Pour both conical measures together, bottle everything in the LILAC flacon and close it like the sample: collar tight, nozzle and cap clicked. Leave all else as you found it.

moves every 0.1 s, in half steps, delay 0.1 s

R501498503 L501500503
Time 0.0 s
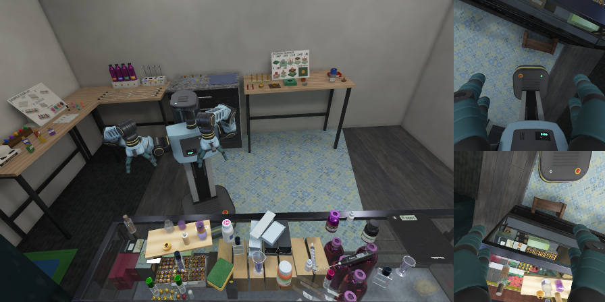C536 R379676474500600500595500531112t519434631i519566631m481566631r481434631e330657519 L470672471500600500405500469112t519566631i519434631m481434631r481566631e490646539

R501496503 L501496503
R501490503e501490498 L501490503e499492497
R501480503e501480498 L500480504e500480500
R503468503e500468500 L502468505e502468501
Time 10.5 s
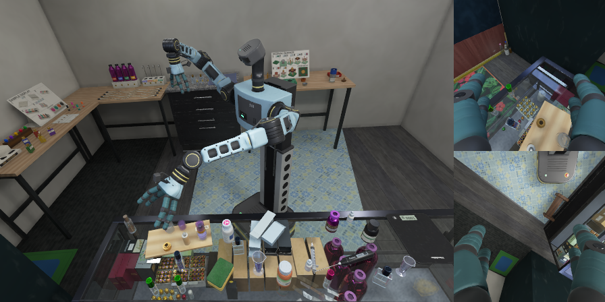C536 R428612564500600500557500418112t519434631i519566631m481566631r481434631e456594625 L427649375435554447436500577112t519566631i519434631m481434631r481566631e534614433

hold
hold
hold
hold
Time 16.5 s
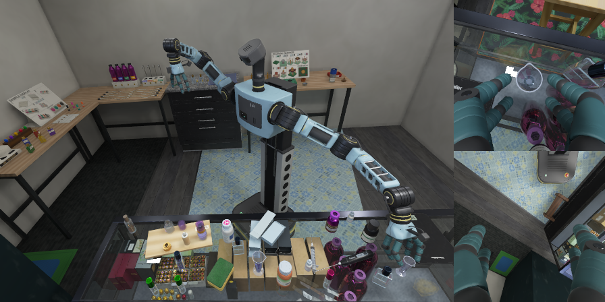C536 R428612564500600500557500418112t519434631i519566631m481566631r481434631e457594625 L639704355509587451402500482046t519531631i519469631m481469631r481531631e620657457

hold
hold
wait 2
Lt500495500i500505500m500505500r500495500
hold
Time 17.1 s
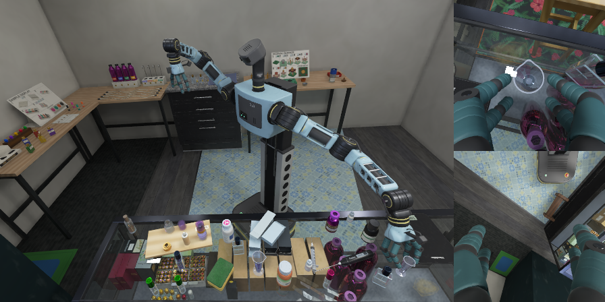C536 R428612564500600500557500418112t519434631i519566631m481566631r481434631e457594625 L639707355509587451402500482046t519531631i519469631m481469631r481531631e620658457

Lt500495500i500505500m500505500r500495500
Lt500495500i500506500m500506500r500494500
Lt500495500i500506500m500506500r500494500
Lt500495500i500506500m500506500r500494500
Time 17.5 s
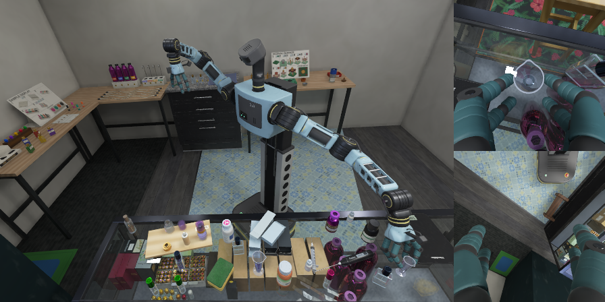C536 R428612564500600500557500418112t519434631i519566631m481566631r481434631e457594625 L639707355509587451402500482035t519525631i519474631m481474631r481526631e620658457

Lt500495500i500506500m500506500r500494500
Lt500495500i500506500m500506500r500494500
Lt500500499i500501500m500506500r500494500
Lm500506500r500494500
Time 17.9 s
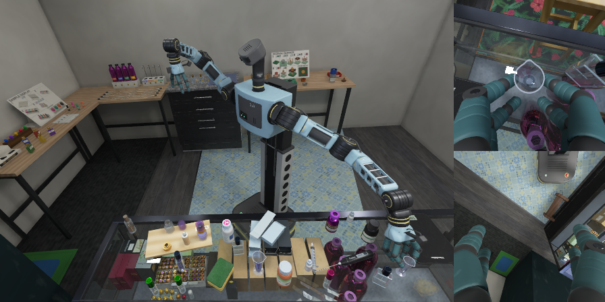C536 R428612564500600500557500418112t519434631i519566631m481566631r481434631e457594625 L639707355509587451402500482025t519520632i519479632m481481631r481519631e620658457

L501500503m500506500r500494500
Lm500506500r500494500
Lt500501500m500506500r500494500
Lm500506500r500494500
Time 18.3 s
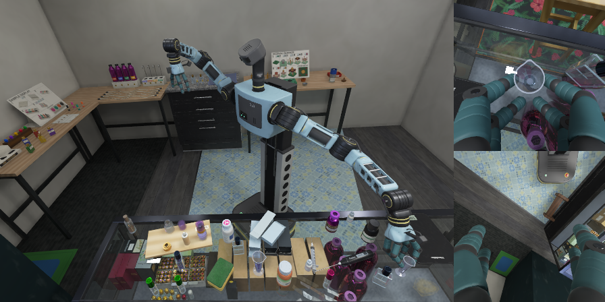C536 R428612564500600500557500418112t519434631i519566631m481566631r481434631e457594625 L639707355509587451402500482027t519521631i519479632m481488631r481512631e620658457

Lm500506500r500494500
Lt500498500i500506498m500504498r500496498
Lt500492498i500515495m500511494r500489494
Lt500487496i500521492m500517490r500483490
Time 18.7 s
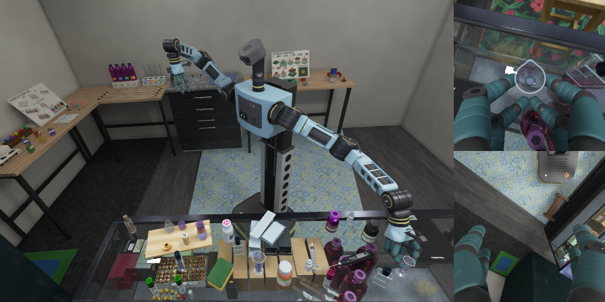C536 R428612564500600500557500418112t519434631i519566631m481566631r481434631e457594625 L639707355509587451402500482027t519522631i519480631m481493632r481507632e620658457

L499490502t500486495i500520492m500518490r500483490
L499476502
L499454502t500487496
L500432504
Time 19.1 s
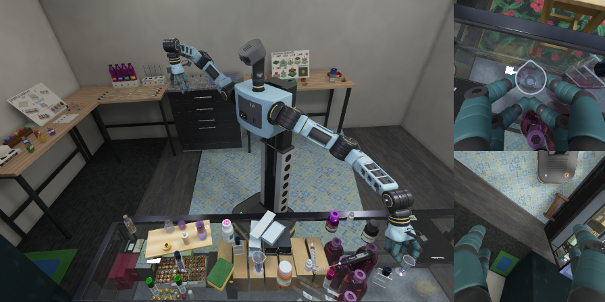C536 R428612564500600500557500418112t519434631i519566631m481566631r481434631e457594625 L639706355509587451402500482022t519521630i519482631m481495630r481505630e620658457

L497412503e507478498
L492394503e505476493
L471392502502496501500
L440406504508492501500
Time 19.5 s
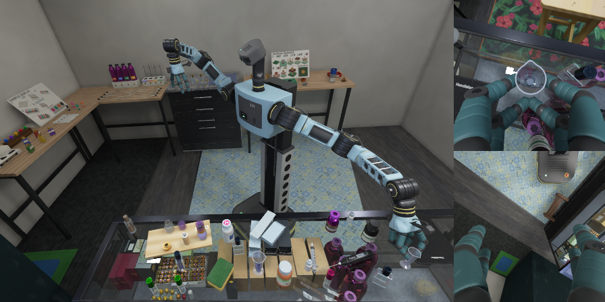C536 R428612564500600500557500418112t519434631i519566631m481566631r481434631e457594625 L638692355509587451402500482022t519521630i519482631m481495630r481505630e621654457

L408426505514484503500
L388444505520478504500e479470460
L378458504523472507500e467468442
L374466502527466508500e455462433
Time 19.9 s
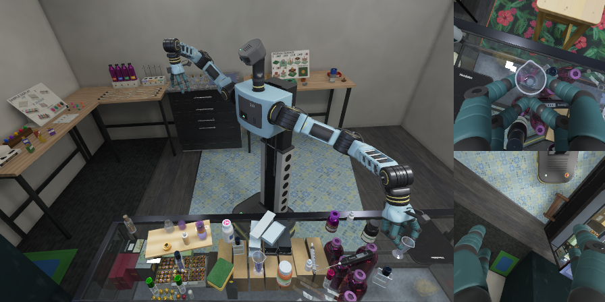C536 R428612564500600500557500418112t519434631i519566631m481566631r481434631e457593625 L625678355511590458403500474022t519521630i519482631m481495630r481505630e620649452

L374472502530460512500e446454429
L374476502531454514500e437448430
L374478502529450518500e428446431
L375480500527446519500
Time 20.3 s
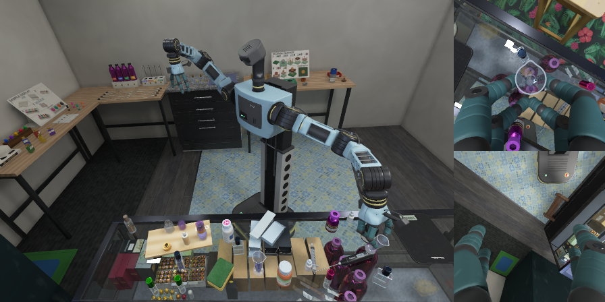C536 R428612564500600500557500418112t519434631i519566631m481566631r481434631e457594625 L603673356513596477412500452022t519521630i519482631m481495630r481505630e611641440

L375484500522444520500
L378488499519442518500
L378492499514442518500
L378494499512440520500
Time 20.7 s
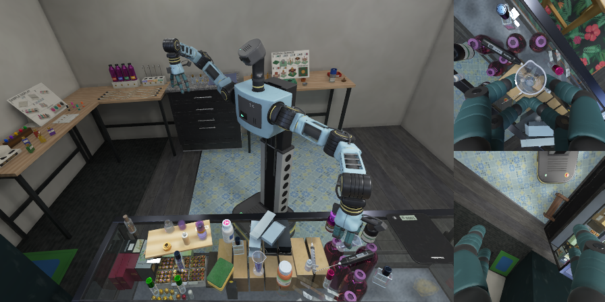C536 R428612564500600500557500418112t519434631i519566631m481566631r481434631e457594625 L580670356507600495433500426022t519521630i519482631m481495630r481505630e598632430

L378496499508440518500
L378500499506438517500
L378502499505440519500
L378506499505440521500
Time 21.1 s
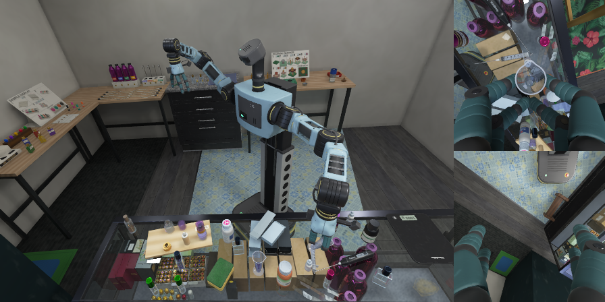C536 R428612564500600500557500418112t519434631i519566631m481566631r481434631e457594625 L558670355497600502465500407022t519521630i519482631m481495630r481505630e586628425

L378508499501442524500
L378512499501444526500
L379518502499450525500
L379524502497454525500e472500495
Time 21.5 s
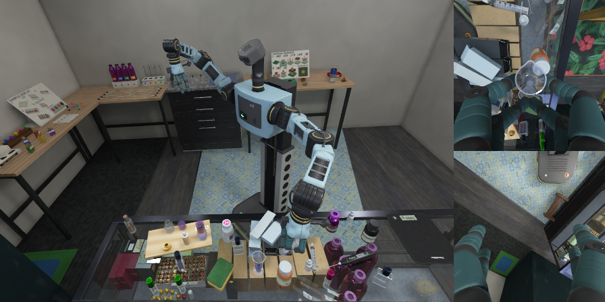C536 R428612564500600500557500418112t519434631i519566631m481566631r481434631e457594625 L535672354483599500500500400022t519521630i519482631m481495630r481505630e577627423

L383532503496462522500e473502498
L392540502495470519500e469510496
L408546505496478516500
L429552504496486511500
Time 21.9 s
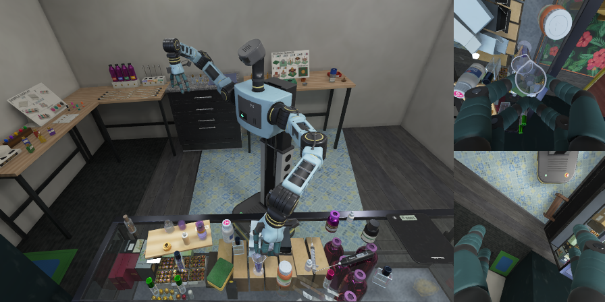C536 R428612564500600500557500418112t519434631i519566631m481566631r481434631e457594625 L514678354472596493525500403022t519521630i519482631m481495630r481505630e571628422

L454550503497492507500
L476542501
L491528501
hold
